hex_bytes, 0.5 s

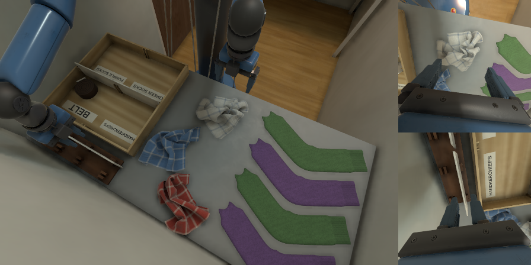R -405 557 213, 1 100 1, 48 -1 88, 26. L 87 526 386, 0 100 0, 87 0 -49, 94. Base. Camera 731, -4 93 37, 100 4 0

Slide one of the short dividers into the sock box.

7F07D27FC800800800B7E800800800800800800000800800800
